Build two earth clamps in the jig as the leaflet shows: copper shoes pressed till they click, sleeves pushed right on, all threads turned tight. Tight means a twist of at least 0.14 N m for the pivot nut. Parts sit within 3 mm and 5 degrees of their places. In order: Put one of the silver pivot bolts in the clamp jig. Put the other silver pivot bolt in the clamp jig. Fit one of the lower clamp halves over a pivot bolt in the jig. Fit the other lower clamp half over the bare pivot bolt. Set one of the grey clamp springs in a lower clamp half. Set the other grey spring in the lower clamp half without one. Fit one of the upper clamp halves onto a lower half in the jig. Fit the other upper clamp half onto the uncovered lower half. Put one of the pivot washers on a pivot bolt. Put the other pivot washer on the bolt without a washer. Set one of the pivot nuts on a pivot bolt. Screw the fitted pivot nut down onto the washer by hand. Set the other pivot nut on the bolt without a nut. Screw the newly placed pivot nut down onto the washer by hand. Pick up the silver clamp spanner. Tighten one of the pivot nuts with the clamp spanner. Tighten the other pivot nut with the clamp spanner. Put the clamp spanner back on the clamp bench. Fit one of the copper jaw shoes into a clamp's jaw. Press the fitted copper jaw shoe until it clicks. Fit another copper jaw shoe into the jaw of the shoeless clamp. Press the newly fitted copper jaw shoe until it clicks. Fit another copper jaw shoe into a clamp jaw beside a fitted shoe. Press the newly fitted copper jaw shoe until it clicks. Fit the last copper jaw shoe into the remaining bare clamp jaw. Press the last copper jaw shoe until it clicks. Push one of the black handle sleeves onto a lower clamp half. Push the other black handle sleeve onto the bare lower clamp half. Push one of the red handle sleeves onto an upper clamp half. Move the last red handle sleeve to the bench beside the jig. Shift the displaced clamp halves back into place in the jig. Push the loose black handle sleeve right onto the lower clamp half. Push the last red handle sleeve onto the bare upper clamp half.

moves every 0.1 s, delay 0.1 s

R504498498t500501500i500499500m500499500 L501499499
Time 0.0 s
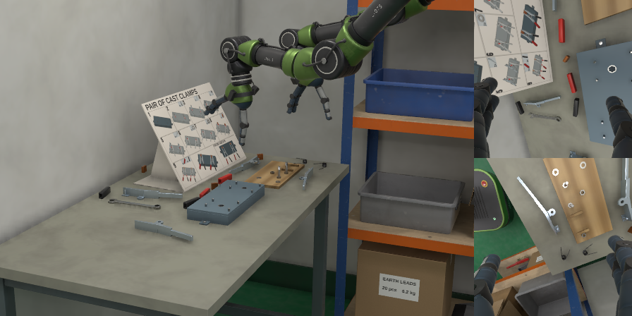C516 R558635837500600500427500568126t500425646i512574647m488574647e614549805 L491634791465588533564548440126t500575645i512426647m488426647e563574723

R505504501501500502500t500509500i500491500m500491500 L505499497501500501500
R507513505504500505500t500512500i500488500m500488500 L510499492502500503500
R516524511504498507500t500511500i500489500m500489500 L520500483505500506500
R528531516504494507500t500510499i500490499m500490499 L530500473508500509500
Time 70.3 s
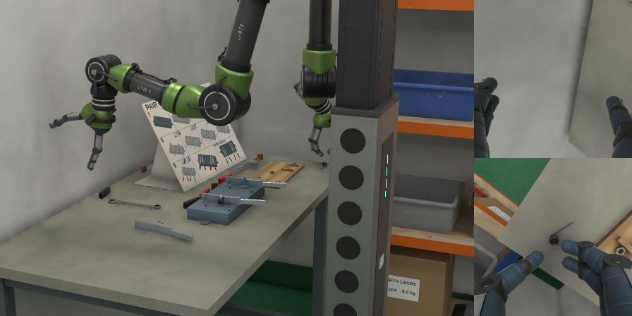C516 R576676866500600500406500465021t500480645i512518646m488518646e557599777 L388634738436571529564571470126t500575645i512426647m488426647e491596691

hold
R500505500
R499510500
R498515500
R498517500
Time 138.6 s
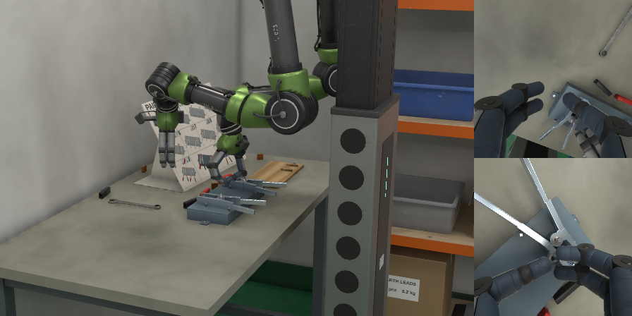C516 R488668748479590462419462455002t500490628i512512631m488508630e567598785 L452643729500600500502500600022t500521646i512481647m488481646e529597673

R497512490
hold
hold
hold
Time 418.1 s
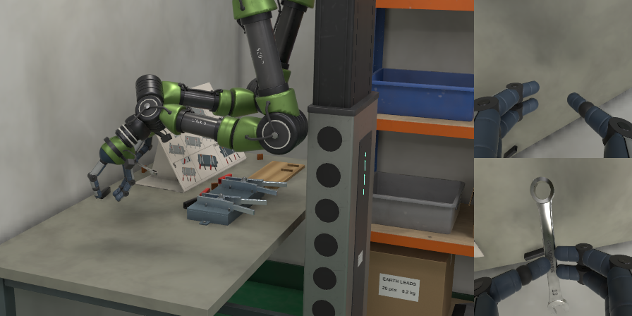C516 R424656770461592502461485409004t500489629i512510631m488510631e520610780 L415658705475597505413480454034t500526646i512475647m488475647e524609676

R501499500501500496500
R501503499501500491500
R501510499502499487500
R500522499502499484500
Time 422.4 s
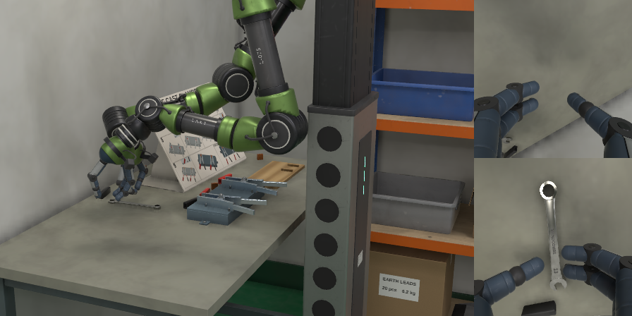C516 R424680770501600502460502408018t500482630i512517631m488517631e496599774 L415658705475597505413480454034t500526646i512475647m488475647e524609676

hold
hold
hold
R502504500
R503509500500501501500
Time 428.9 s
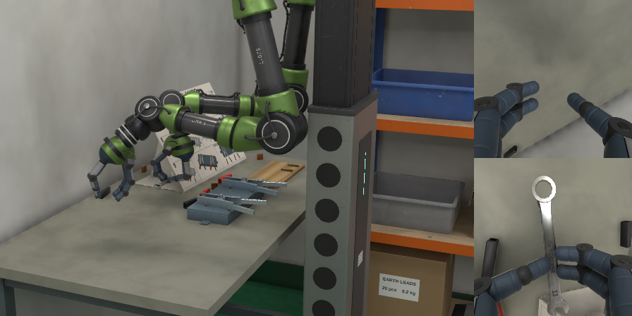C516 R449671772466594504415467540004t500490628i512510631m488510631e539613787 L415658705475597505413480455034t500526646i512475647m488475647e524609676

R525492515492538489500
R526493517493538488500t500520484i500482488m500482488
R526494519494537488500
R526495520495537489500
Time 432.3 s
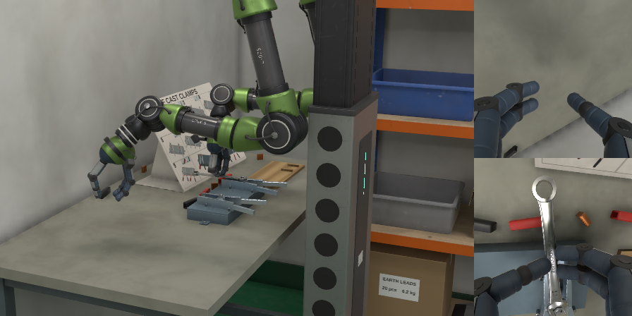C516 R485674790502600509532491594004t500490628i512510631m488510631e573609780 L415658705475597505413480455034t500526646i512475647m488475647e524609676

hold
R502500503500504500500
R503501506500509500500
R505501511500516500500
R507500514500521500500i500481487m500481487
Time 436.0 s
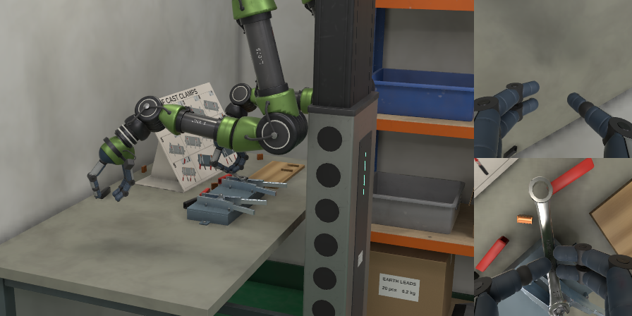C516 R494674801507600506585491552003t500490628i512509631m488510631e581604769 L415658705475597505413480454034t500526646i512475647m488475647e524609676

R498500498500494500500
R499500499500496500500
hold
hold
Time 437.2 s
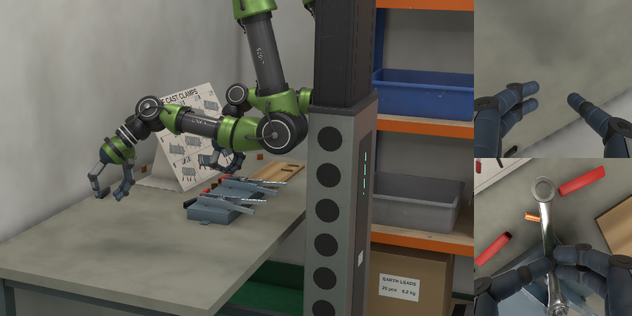C516 R492674800508599509579488560003t500490628i512509632m488510631e581605772 L415658705475597505413480454034t500526646i512475647m488475647e524609676

R500500499501497500500
R499500498502495499500
R498500498503495499500
R498500498503495499500
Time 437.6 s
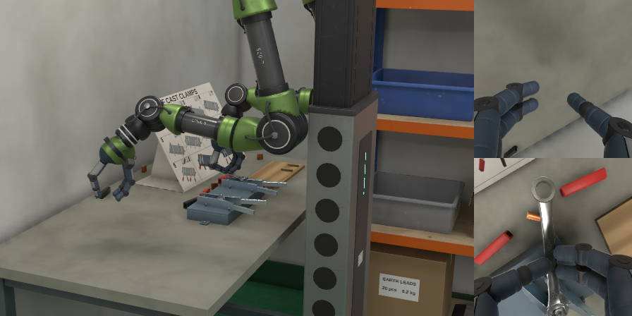C516 R492674799509599511577486563002t500490627i512509631m488509631e580605774 L415658705475597505413480455034t500526646i512475647m488475647e524609676

Rt500520484i500483487m500483488
Rt500511493i500490496m500489495
Rm500490496
hold
Rt500512492i500489494m500488494
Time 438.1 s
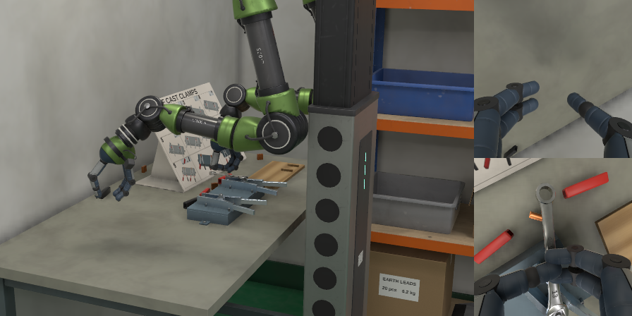C516 R492674799509599513575485565000t500500623i512500627m488500627e580606775 L415658705475597505413480455034t500526646i512475647m488475647e524609676

Rt500513491i500489493m500488493
R500499500i500488493 L500499500
R501494500t500510494i500491495m500491495e500494500 L500494500e500494500
R501486500t500505498i500495498m500495498e500486500 L500486500e500486500
R501477500t500500501i500499500m500499500e500478500 L501477500e500478500
R500470500t500497503i500502502m500502502e500474500 L501469500e500474500
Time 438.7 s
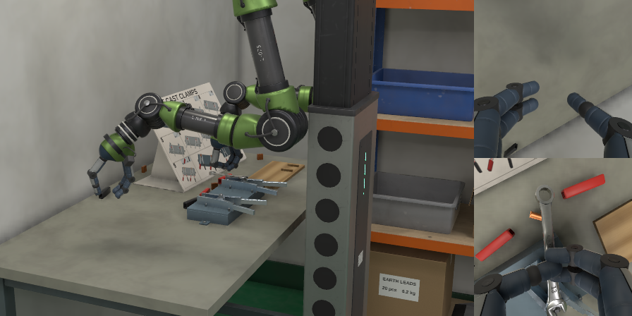C516 R492670799509599513575485565000t500500625i512501629m488501629e581602775 L415654705475597505413480454034t500526646i512475647m488475647e524606676

R500467500t500495503i500503502m500503502e500473500 L501467500e500473500
R500469500t500495503i500503502m500503502e500473500 L501469500e500473500
R501472500t500495502i500503501e500473500 L500472500e500474500
R501475500e500474500 L500474500e500474500
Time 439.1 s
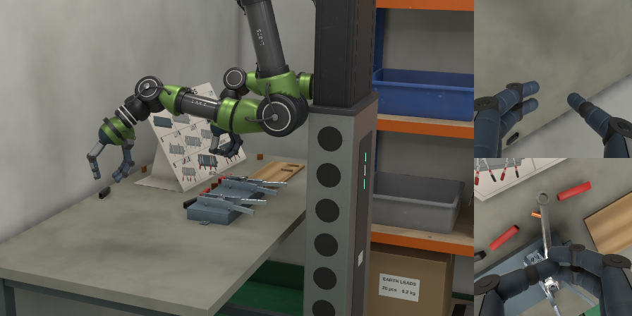C516 R492659799509599513575485565000t500496627i512504631m488504631e581593775 L415642705475597505413480455034t500526646i512475647m488475647e524597676

R501475500t500497501m500502500e500474500 L500475499e500474500
R500477499i500500499m500500499e500474501 L501478499e500474500
R500483499t500504498i500497498m500497498e499477501 L501483500e501476500
Rt500512491i500490493m500490493 L501491500
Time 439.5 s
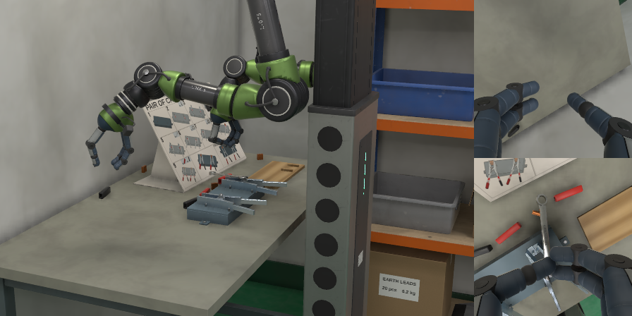C516 R492652799509599513575485565000t500496627i512504630m488504630e581584775 L415635705475597505413480454034t500526646i512475647m488475647e524588676

Rt500516486i500486490m500486490
Rt500511491i500490493m500490493
Rt500505496i500495497m500495497
Rt500501500i500498500m500499500
R501499500t500497502i500501502m500502502
R501500500t500495503i500503502m500503502
R499506503494501501500
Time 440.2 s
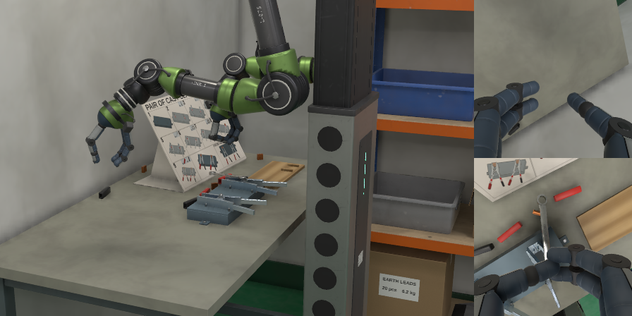C516 R492651799509599513575485565000t500496625i512503630m488503630e581582775 L415635705475597505413480454034t500526646i512475647m488475647e524586676

R497514506486502503500i500502501m500502501
R495528509478504505500
R493541510474505507500t500500501
R494541509479504507500t500498501i500502500m500502500
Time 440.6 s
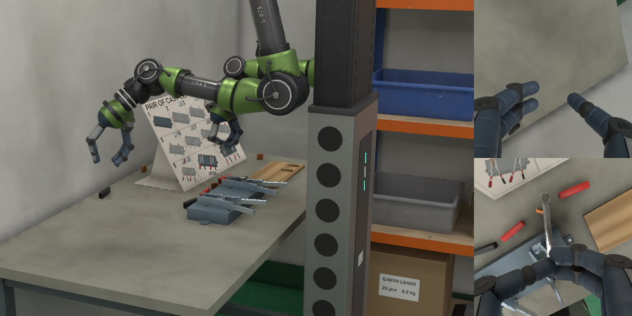C516 R491658801505600496577498564000t500494627i512505631m488505631e571585770 L416634705475597505413480454034t500526646i512475647m488475647e524586676

R496534506t500492501i500508500m500508500
R499520502495501502500t500488502i500512500m500512500
R501510500t500489501i500511500m500511500
hold
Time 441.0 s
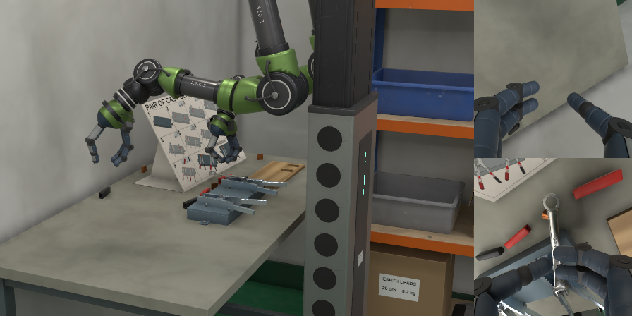C516 R489669802500598481579512561014t500484629i512515631m488515631e564587770 L415635705475597505413480455034t500526646i512475647m488475647e524586676

Ri500503500m500503500
hold
Rt500501501m500499500
Ri500499500
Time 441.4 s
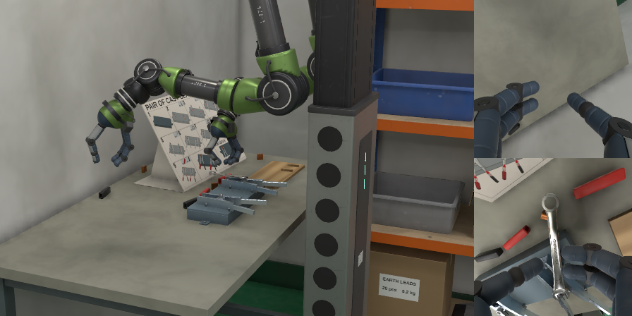C516 R489669802500598481579512561019t500481629i512518631m488517631e564587770 L415635705475597505413480455034t500526646i512475647m488475647e524586676

hold
R501503500
R500508500501499500500
R500513500
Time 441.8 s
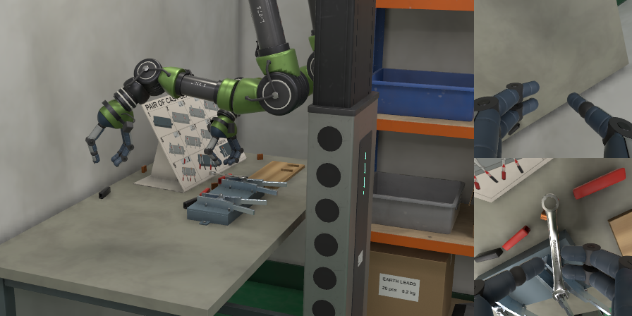C516 R489670802500598481579512561017t500482630i512517631m488517631e564587771 L415634705475597505413480455034t500526646i512475647m488475647e524586676

R500515500
R500516500
R500515500
R500512500
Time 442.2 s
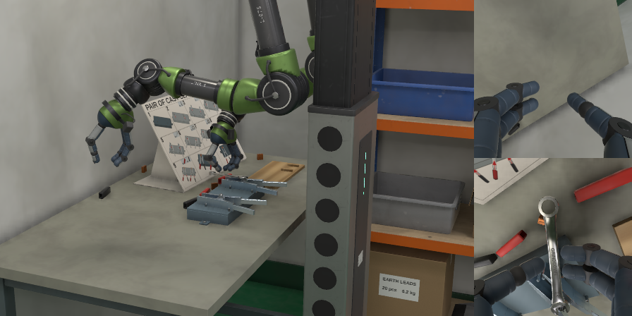C516 R489675802500598482578511561017t500482630i512517631m488517631e562587772 L415634705475597505413480455034t500526646i512475647m488475647e524586676

R501508500
R501505500
hold
hold
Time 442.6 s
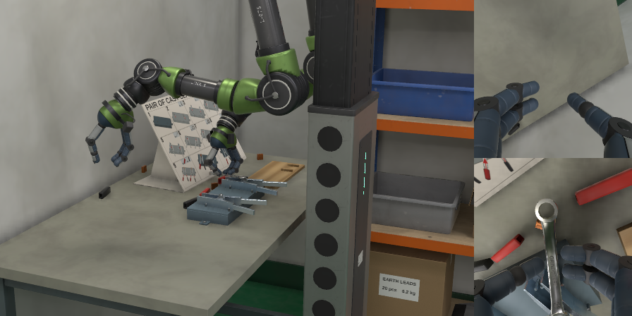C516 R489678802500598482578511561017t500482630i512517631m488517631e562588773 L415634705475597505413480455034t500526646i512475647m488475647e524586676

hold
Rt500505500i500495500m500495500
hold
Rt500505500i500495500m500495500
Rt500500499i500495500m500495500
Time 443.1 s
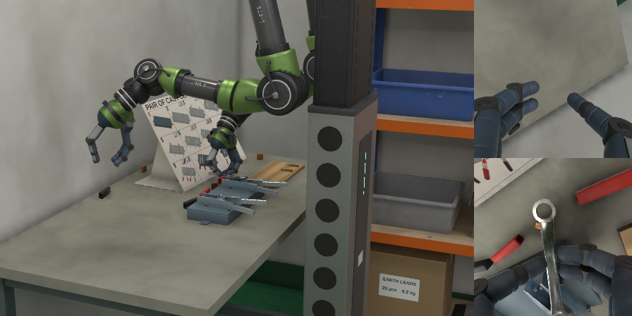C516 R489678802500598482578512561011t500485630i512512631m488512631e562588773 L415634705475597505413480454034t500526646i512475647m488475647e524586676

R501500500t500500499i500495500m500495500
Ri500495500m500495500
Rt500502499i500495500m500495500
Rt500507496i500498498m500498498
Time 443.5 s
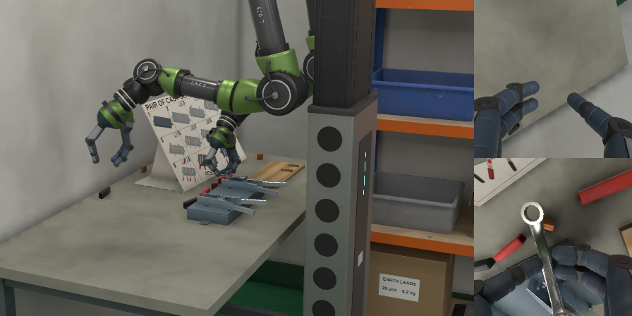C516 R488677802500598482578512562009t500480631i512506631m488506631e562588773 L415635704475597505413480454034t500526646i512475647m488475647e524586676

hold
Rt500507497
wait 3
R504502501
R503501501
Rt500506498
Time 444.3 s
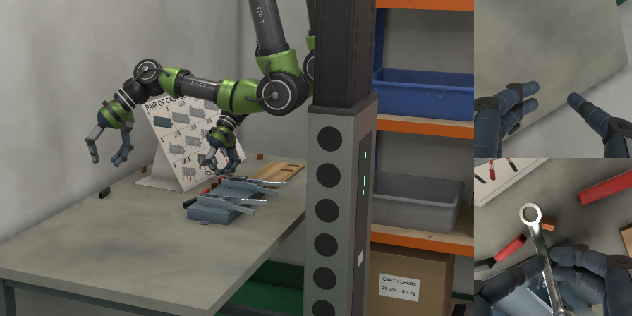C516 R488677802500598482578512561007t500482629i512506629m488506629e562588773 L415635705475597505413480454034t500526646i512475647m488475647e524586676

R503501501i500499500m500499500
R504500501t500507498
Rt500508497
R504499501t500508496i500499499m500499499
Rt500509495i500498499m500498499
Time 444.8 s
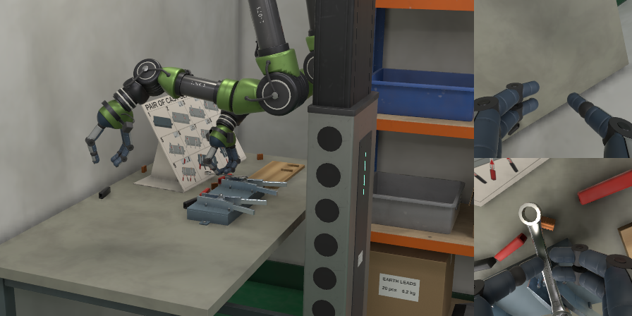C516 R488676802500598482578512561006t500482630i512505629m488505629e562588772 L415635705475597505413480454034t500526646i512475647m488475647e524586676

R503499501t500510495
R503498500i500498499m500498499
R502497500t500508496i500497499m500498499
R502496499t500508496i500497500m500497500
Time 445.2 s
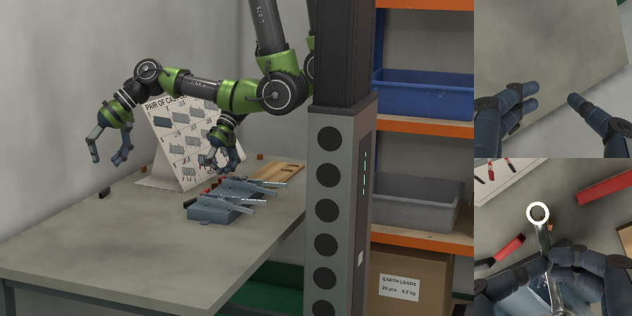C516 R489676802500598482578511561000t500487628i512503627m488503627e562587772 L415634705475597505413480455034t500526646i512475647m488475647e524586676

R502495499t500508495m500497499
R502494499t500509495i500497500m500497499
R503491500t500510494i500497500m500497499
R503488500i500497500
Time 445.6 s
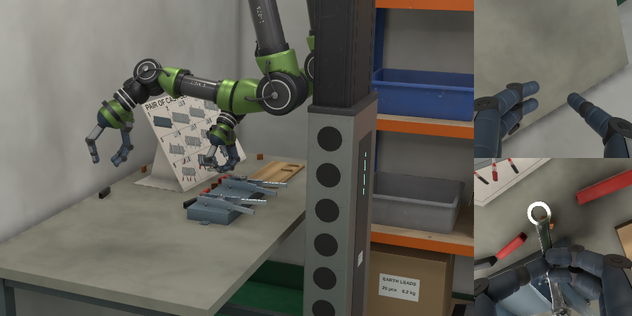C516 R488674802500598482578511561000t500488628i512500626m488500627e563587772 L415635705475597505413480455034t500526646i512475647m488475647e524586676

R503487500t500511493i500497500m500497499
R502489500t500510494i500497500m500497499
R502493500500500500500t500511494i500496500m500496499
Ri500496499
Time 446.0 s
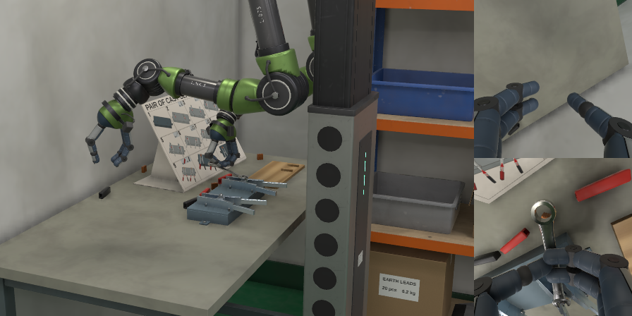C516 R489670802500598482578511561000t500493626i512499627m488499627e564587771 L415634705475597505413480455034t500526646i512475647m488475647e524586676

Rt500509494i500495498m500495498
Rt500510493m500495497
Rt500510493i500495497m500494497
Rt500510493i500494497
Rt500510493m500494497
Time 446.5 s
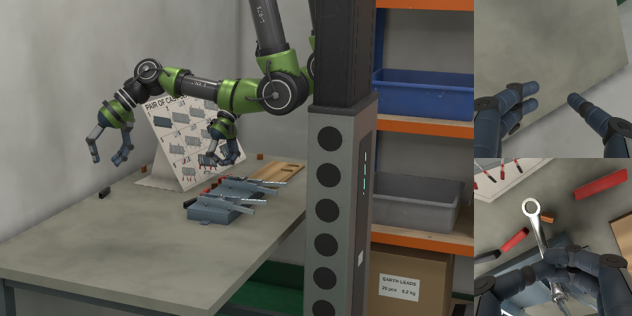C516 R489670802500598482578511561000t500494626i512499627m488499627e564587771 L415634705475597505413480455034t500526646i512475647m488475647e524586676

R498500501500497501500t500507495i500498499m500498499
R495500503500494502500t500495500i500510502m500510502
R488501508500487503500t500485502i500517503m500517503
R481502512500480505500t500483502i500521503m500521503
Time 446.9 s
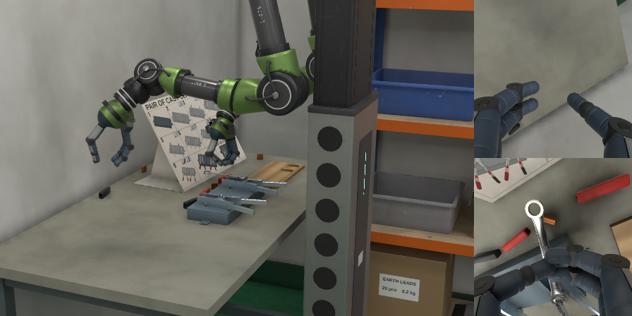C516 R487670803499598482574513566000t500489627i512506628m488506629e562588772 L415634705475597505413480455034t500526646i512475647m488475647e524586676

R475502515500474506500t500487502i500517502m500517502
R473502516500471507500t500494501i500510501m500510501
R477501514500475506500i500504500m500504500
R483501511500481505500i500501500
